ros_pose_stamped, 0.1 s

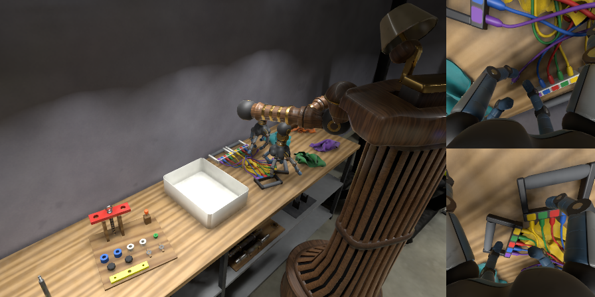R 445 284 60, 1 0 -100, 73 69 0, 163, tips 0 -148 155, 79 1 179, 0 35 132, -80 0 179. L 705 305 61, -4 5 -100, -68 74 6, 163, tips 0 148 155, 20 0 179, 0 -34 132, -19 0 179. Base. Camera -903 1095 1170, 80 -26 -54, -28 -96 5
right_pose: {position: {x: 0.4451, y: 0.2845, z: 0.0605}, orientation: {x: 0.395, y: 0.919, z: 0.001, w: 0.003}}
right_gripper: {position: 0.1629}
right_thumb: {thumb_x: 0.0000, thumb_y: -0.1480, thumb_z: 0.1548}
right_index: {index_x: 0.0794, index_y: 0.0006, index_z: 0.1794}
right_middle: {middle_x: 0.0002, middle_y: 0.0345, middle_z: 0.1319}
right_ring: {ring_x: -0.0801, ring_y: -0.0001, ring_z: 0.1790}
left_pose: {position: {x: 0.7049, y: 0.3054, z: 0.0609}, orientation: {x: 0.363, y: -0.931, z: -0.029, w: 0.008}}
left_gripper: {position: 0.1628}
left_thumb: {thumb_x: 0.0000, thumb_y: 0.1482, thumb_z: 0.1551}
left_index: {index_x: 0.0195, index_y: 0.0003, index_z: 0.1787}
left_middle: {middle_x: 0.0001, middle_y: -0.0342, middle_z: 0.1322}
left_ring: {ring_x: -0.0194, ring_y: 0.0001, ring_z: 0.1789}
base: {forward: 0.0000, left: 0.0000, turn_left: 0.000}

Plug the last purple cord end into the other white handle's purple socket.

right_pose: {position: {x: 0.4461, y: 0.2837, z: 0.0585}, orientation: {x: 0.391, y: 0.920, z: 0.001, w: 0.003}}
right_gripper: {position: 0.1627}
right_index: {index_x: 0.0801, index_y: 0.0014, index_z: 0.1793}
right_middle: {middle_x: 0.0002, middle_y: 0.0347, middle_z: 0.1321}
right_ring: {ring_x: -0.0797, ring_y: -0.0001, ring_z: 0.1790}
left_pose: {position: {x: 0.7049, y: 0.3057, z: 0.0608}, orientation: {x: 0.363, y: -0.931, z: -0.029, w: 0.008}}
left_gripper: {position: 0.1632}
left_thumb: {thumb_x: 0.0000, thumb_y: 0.1484, thumb_z: 0.1549}
left_index: {index_x: 0.0196, index_y: 0.0001, index_z: 0.1788}
left_middle: {middle_x: 0.0001, middle_y: -0.0337, middle_z: 0.1327}
left_ring: {ring_x: -0.0192, ring_y: 0.0001, ring_z: 0.1787}
base: {forward: 0.0001, left: 0.0000, turn_left: 0.000}
